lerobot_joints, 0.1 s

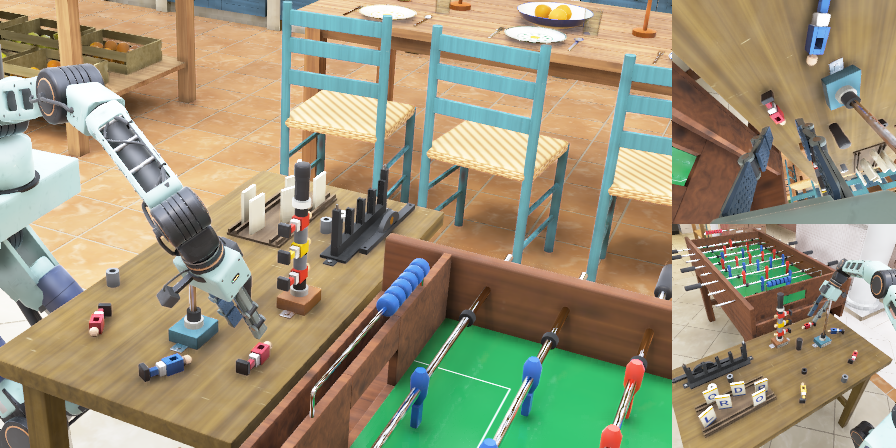R joints 27 64 -4 46 33 80 -112, 659 -191 87, 12 49 -87, -96 27 1, 43. Torso joints 256. Base. Camera 1251 -1414 931, -30 85 -44, 93 36 4
{"j1.pos": 27.4, "j2.pos": 64.0, "j3.pos": -3.7, "j4.pos": 46.2, "j5.pos": 32.8, "j6.pos": 80.3, "j7.pos": -112.1, "grip.pos": 31, "t1.pos": 255.8, "forward.pos": 0.0, "left.pos": 0.0, "turn_left.pos": 0.0}

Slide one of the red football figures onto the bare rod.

{"j1.pos": 26.8, "j2.pos": 67.5, "j3.pos": -3.1, "j4.pos": 42.8, "j5.pos": 33.1, "j6.pos": 79.3, "j7.pos": -111.6, "grip.pos": 31, "t1.pos": 255.9, "forward.pos": 0.1, "left.pos": -0.1, "turn_left.pos": 0.0}
